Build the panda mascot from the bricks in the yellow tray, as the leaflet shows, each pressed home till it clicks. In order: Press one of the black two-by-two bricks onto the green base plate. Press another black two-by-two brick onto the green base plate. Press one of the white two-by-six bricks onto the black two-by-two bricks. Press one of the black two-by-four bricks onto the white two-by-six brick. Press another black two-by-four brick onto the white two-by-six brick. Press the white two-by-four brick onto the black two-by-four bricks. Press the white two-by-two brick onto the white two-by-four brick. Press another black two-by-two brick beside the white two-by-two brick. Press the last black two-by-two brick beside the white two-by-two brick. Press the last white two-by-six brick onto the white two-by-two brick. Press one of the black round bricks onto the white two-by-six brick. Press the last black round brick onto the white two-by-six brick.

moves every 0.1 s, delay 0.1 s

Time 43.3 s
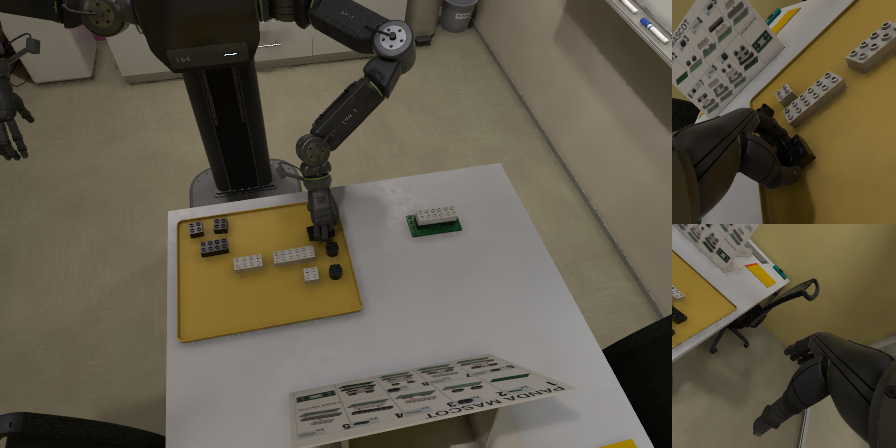C554 R352663417500600500521500402080t513490603i518589604m503590605r489590602l476588586e296630495 L493735413500600500474500597027t513481604i520441605m506441605r492466554l482467549e534658486

L500488501r500500498l501500498e500491499
L503476501r500500498l500500498
L508463502m500508497r500500498l500500498
L521461504
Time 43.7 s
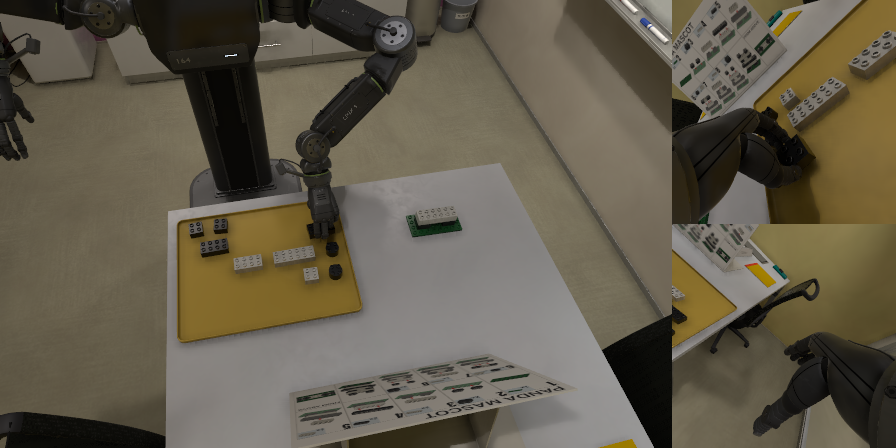C554 R352663417500600500521500402080t513490603i518589604m503590605r489590602l476588586e296631495 L493730413500600500474500596027t513481605i519441605m505442606r492466552l483467546e535656486

L539467507500501500500t500485496r500500498l500500498
L556477509500502500500e520488538
L566484510500502500500e520492542
L570488510500502500500i500507498r500499498l500499499e517493541
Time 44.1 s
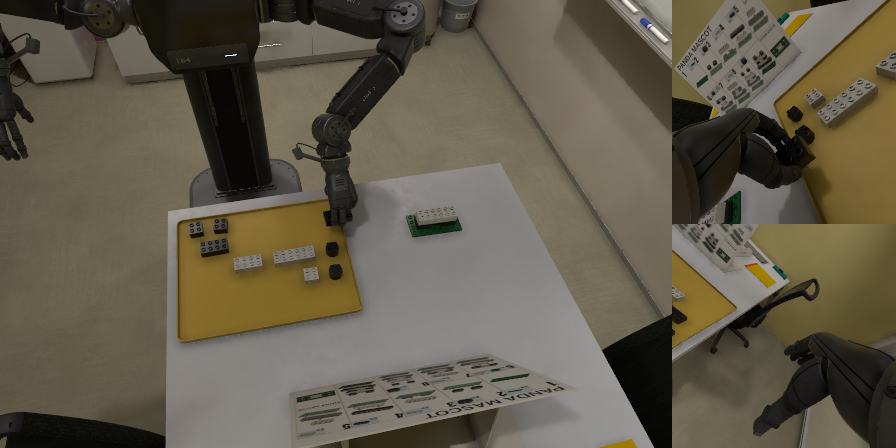C554 R352663417500600500521500402080t513490603i518589604m503590605r489590602l476588586e296631495 L506720415500600500475500597027t513481604i519441605m505442605r492466550l482467544e540650495

L570490511
L570491511500502499500
L570491511
L571492511500502499500
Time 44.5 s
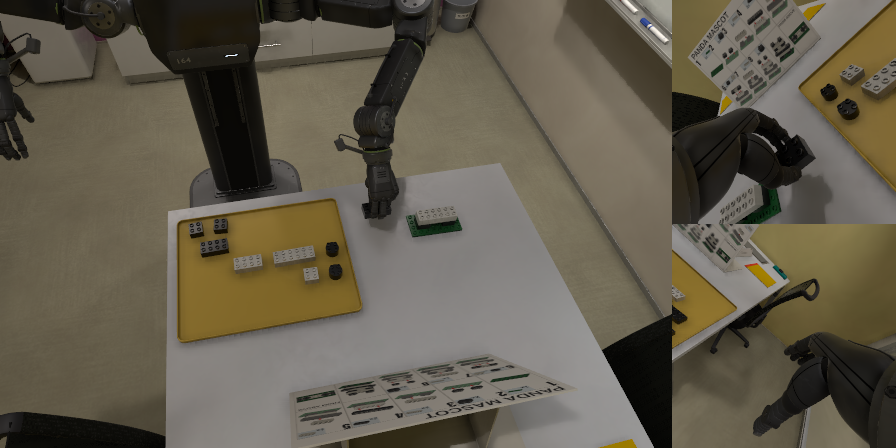C554 R352663417500600500521500402080t513490603i518589604m503590605r489590602l476588586e296631495 L528717419500600500477500597027t512481604i520442605m505442605r492465548l482466544e545649508

L571494511
L571497511500502500500r500499499l500499499
L571499511e501501508
L566503510500502499500
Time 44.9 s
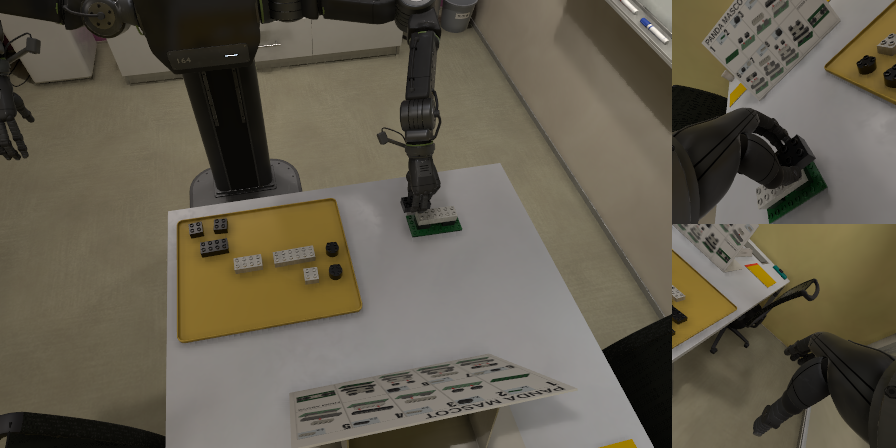C554 R352663417500600500521500402080t513490603i518589604m503590605r489590602l476588586e296631495 L551716422500600501479499598027t512481604i520442605m505442605r492465548l482466543e547650516

L557507508500502499500
L542512507
L525516504
L512515503
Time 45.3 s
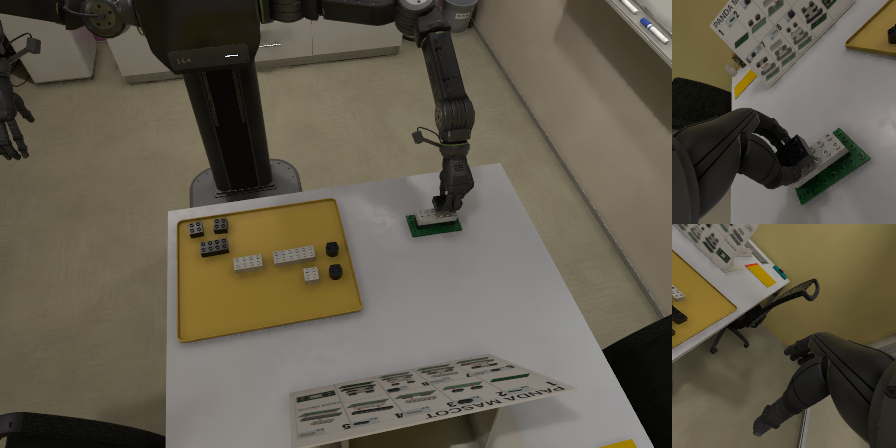C554 R352663417500600500521500402080t513490603i518589604m503590605r489590602l476588586e296631495 L569718425499600501481499598027t512481604i520442605m505442605r492465547l482465543e547651516

L504509501
hold
hold
hold
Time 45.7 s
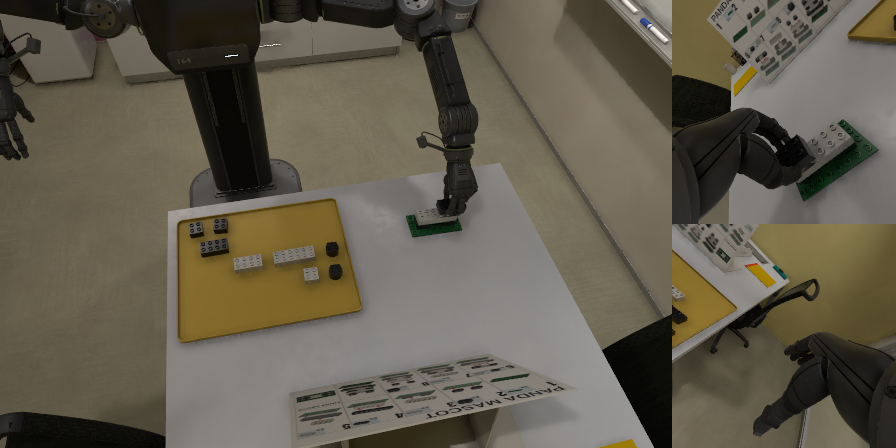C554 R352663417500600500521500402080t513490603i518589604m503590605r489590602l476588586e296631495 L571722425500600501481499598027t512481604i520442605m505442605r492465547l482465543e547653515

hold
hold
L499499501
L498499501
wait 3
L500500500
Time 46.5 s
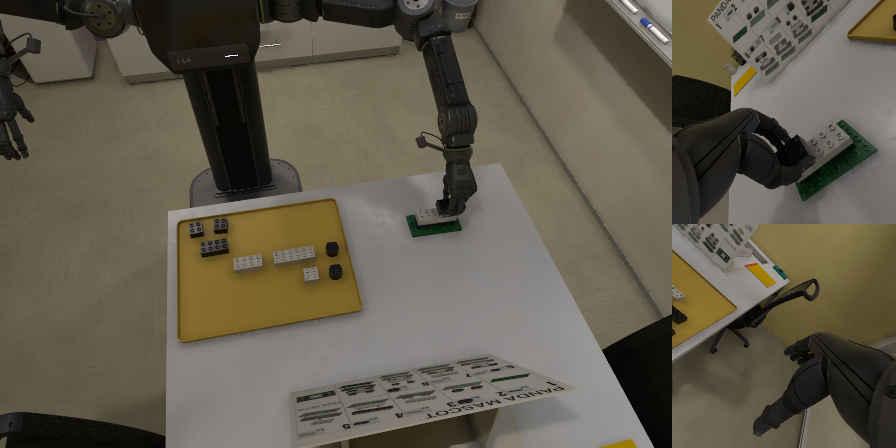C554 R352663417500600500521500402080t513490603i518589604m503590605r489590602l476588586e296631495 L570722425500600501481499598027t512481604i520442605m505442605r492465547l482465543e547653515

L501501500500501501500
L501502500
L501503500
L500503500
L499503501
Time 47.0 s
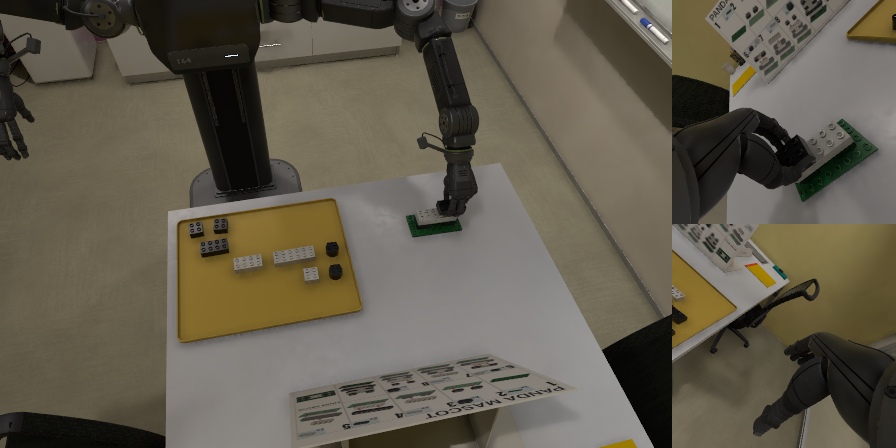C554 R352663417500600500521500402080t513490603i518589604m503590605r489590602l476588586e296631495 L571722425499600501482499598027t512481604i520442605m505442605r492465547l482465543e547653514

L499503501
L499503501
L500503501
L500503501
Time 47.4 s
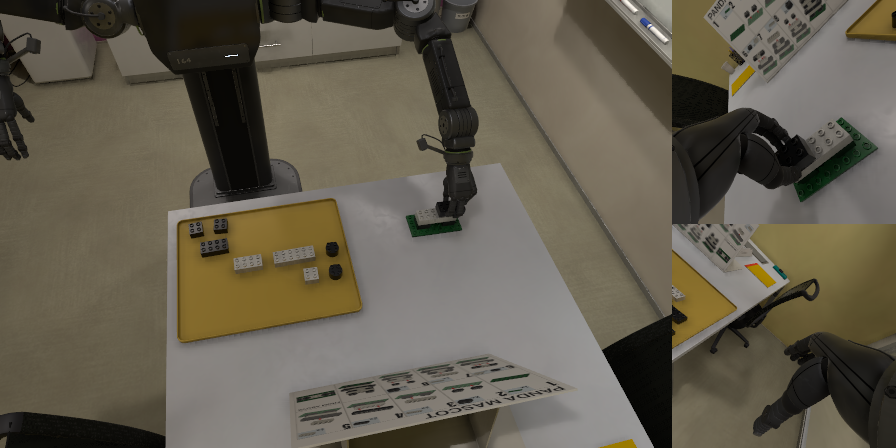C554 R352663417500600500521500402080t513490603i518589604m503590605r489590602l476588586e296631495 L571724425499600501482499598027t512481604i520442605m505442605r492465547l482465543e547654514

L500503501
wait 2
L500503501t503482495i499507498r499499500
Lt503474491i498511497m500512496
L500504501t503473491i498512497
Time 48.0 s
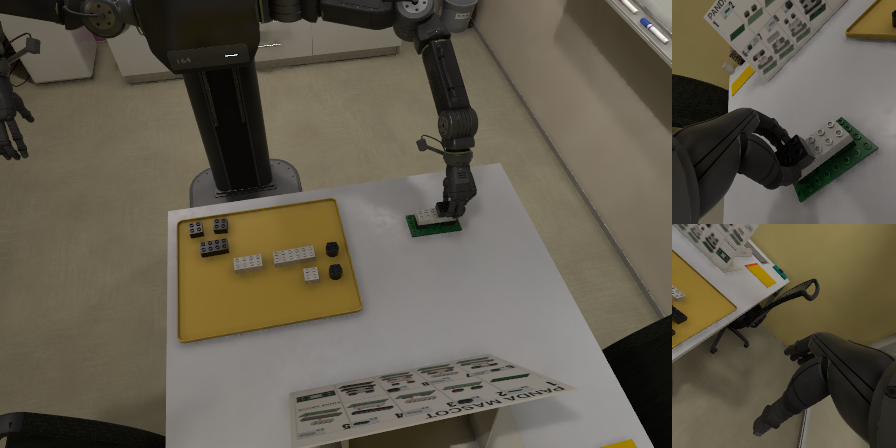C554 R352663417500600500521500402080t513490603i518589604m503590605r489590602l476588586e296631495 L571724425499600501482499598026t512481604i520442605m505442605r491464547l482465543e547654513

L500505500m499513496
L500507500
L500508500
L500509501
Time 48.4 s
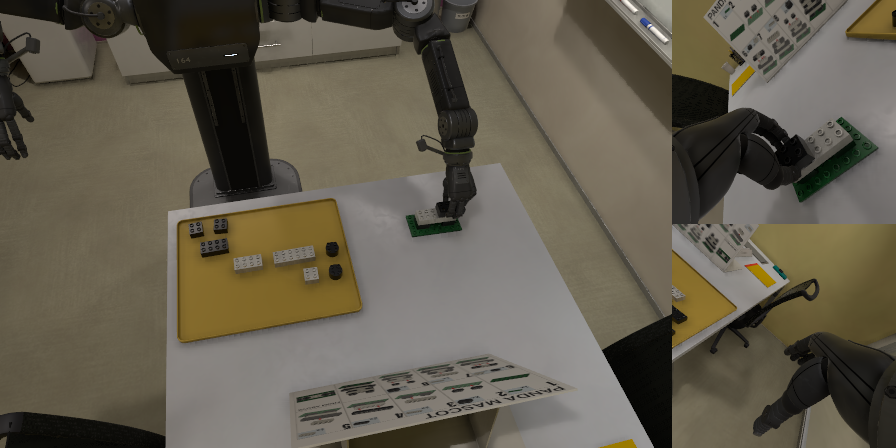C554 R352663417500600500521500402080t513490603i518589604m503590605r489590602l476588586e296631494 L571724425499600501482499598026t512481604i519442605m505442605r491464547l482465543e547654513

L500510501
L500510501
hold
L501510501
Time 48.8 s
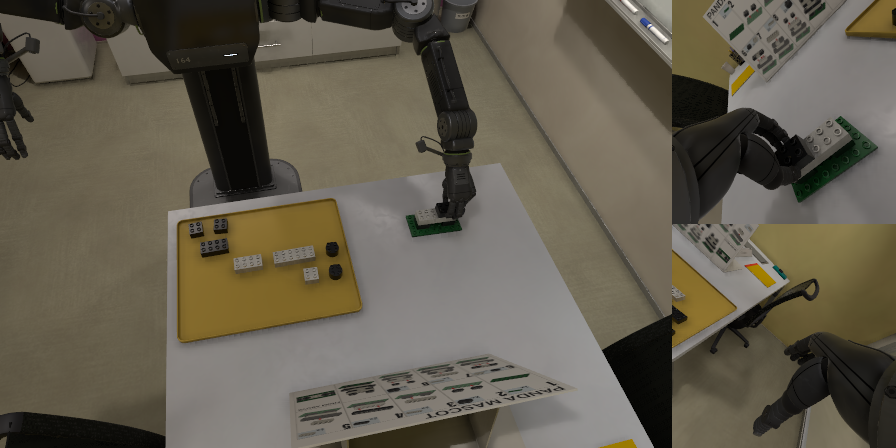C554 R351663417500600500521500402080t513490603i518589604m503590605r489590602l476588586e296631494 L571725425500600500482499598026t512481604i519443605m505443605r491464547l482465543e547655513

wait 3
L500506501t501486497i500506499m500507498
L500503501t500499500i500501500m500501500
L501501501t500501500i500499500m500499500
L500498501t500501500i500498500m500498500
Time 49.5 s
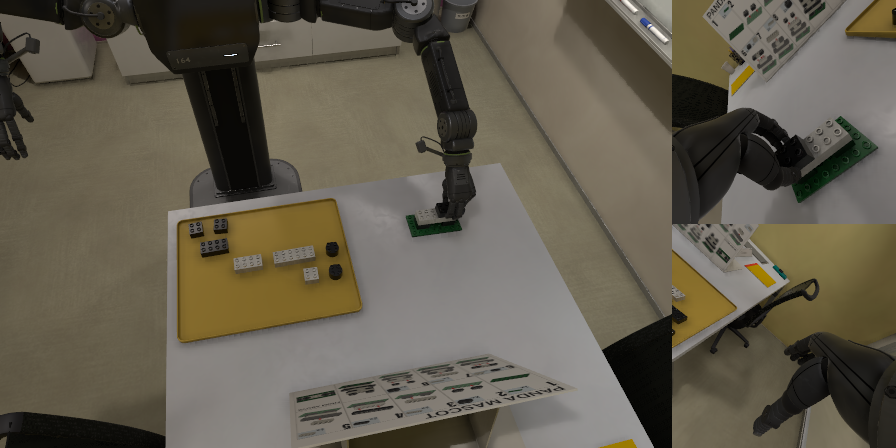C554 R352663417500600500521500402080t513490603i518589604m503590605r489590602l476588586e296631494 L571725425499600501482499598028t512483604i519442605m505442605r491464547l482465543e547655513

L500495501t500501500i500498500m500498500
L499492502t500502500i500497500m500497500
L499488501t500504500i500495500m500495500r500502502l500500502
L499481501t501503500r500501503l500501502
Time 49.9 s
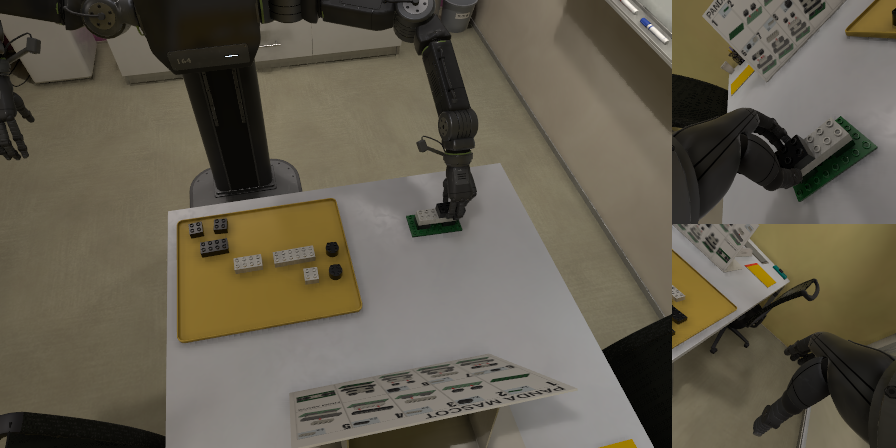C554 R352663417500600500521500402080t513490603i518589604m503590605r489590602l476588586e296631495 L571724425499600501482499598033t512485604i519439605m505439605r491464547l482465543e547654513

L495470500r500502506l501502505
L488462499t501500500l500501503
L470466496r500500503l500500502e501487508
L451477493r500500502l500500501e500487504
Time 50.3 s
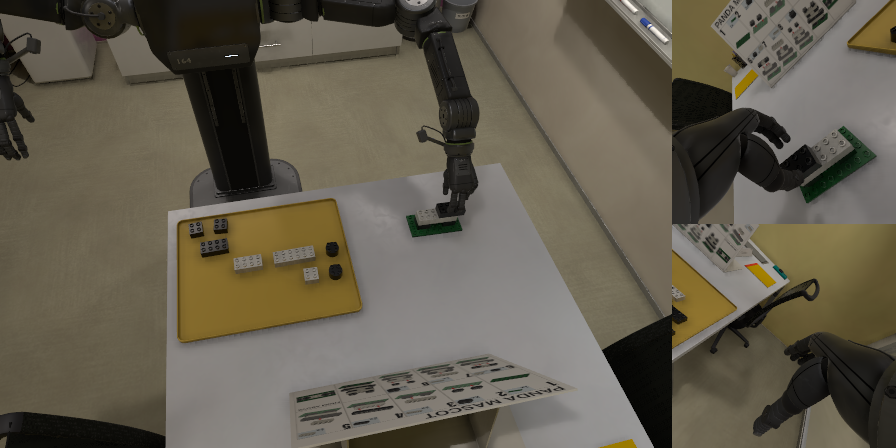C554 R352663417500600500521500402080t513490603i518589604m503590605r489590602l476588586e296631495 L569715424499600501482499598039t513487604i519435605m505435605r491466553l482467547e547652516

L438490491l501500501
L432497490500499500500l501500501
L430501490r500500501l500500501
L430502490l500500501
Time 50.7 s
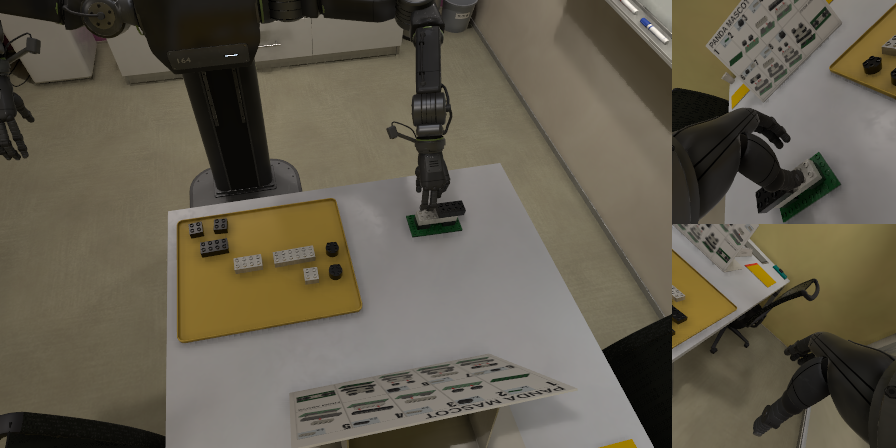C554 R352663417500600500521500402080t513490603i518589604m503590605r489590602l476588586e296631495 L550711421500600501481499598039t513487604i519435605m505435605r491466554l482467548e547649517

L429504490l500500501e494495476
L430505490e492494471
L430506490499499501500l501500501e490496467
L430507490e487497463
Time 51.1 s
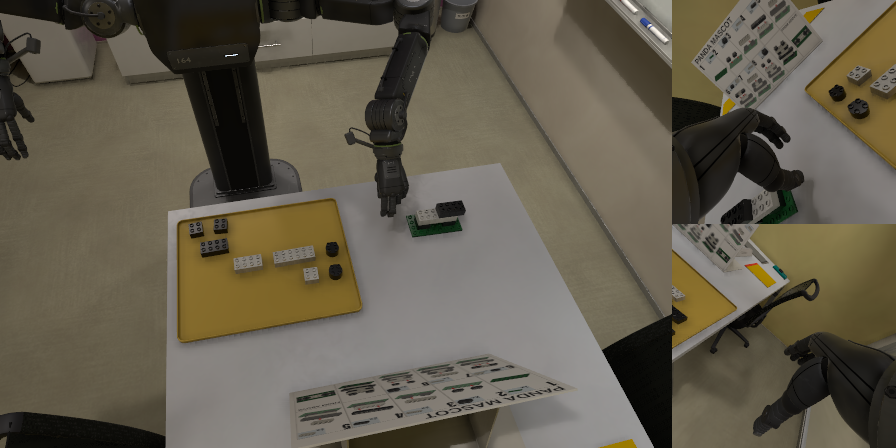C554 R352663417500600500521500402080t513490603i518589604m503590605r489590602l476588586e296631495 L527713417500600501481499598039t513487604i519435605m505435605r491466555l482467549e546647510

L430507490e484498460
L430507490
L430507490
L430508490500499500500
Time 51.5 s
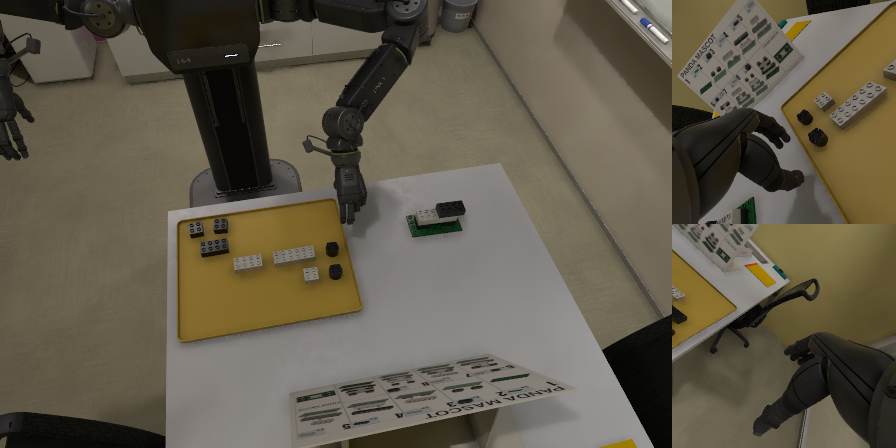C554 R352663417500600500521500402080t513490603i518589604m503590605r489590602l476588586e296631495 L505715413500600500480500598039t513487604i519435605m505435605r491466555l482467550e541646498

L431507490e469503452
L431508491e464502452
L430507491
L430507491
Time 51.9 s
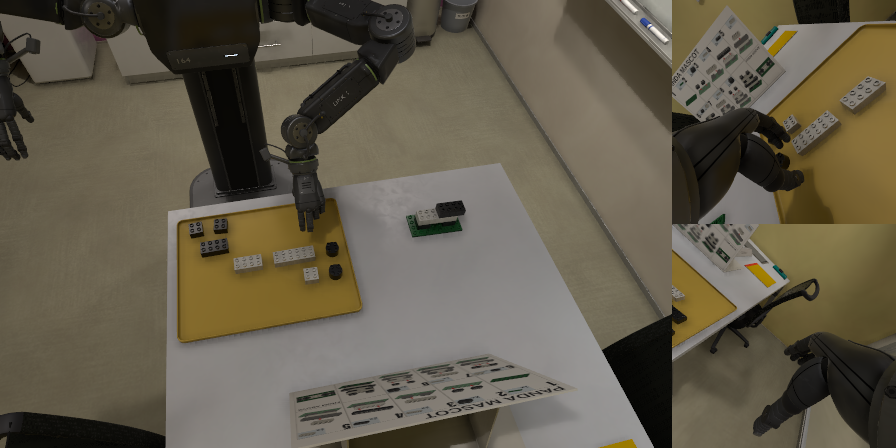C554 R352663417500600500521500402080t513490603i518589604m503590605r489590602l476588586e296631495 L482718409500600501479499598039t513487604i519435605m505435605r491466555l482467550e532647482

L431507490499499500500
L431507490e449509459
L431507490e447510463
L432507491e445510467
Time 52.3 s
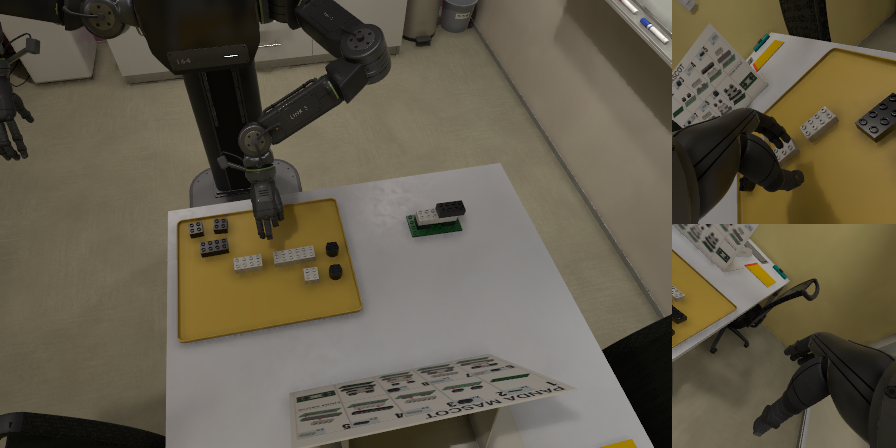C554 R352663417500600500521500402080t513490603i518589604m503590605r489590602l476588586e296631495 L460720406501600500478500598039t513487604i519435605m505435605r491466555l482467550e518650468

L437507492e448511473
L444506493e452510479
L456504494499499501500e461508485
L469503497
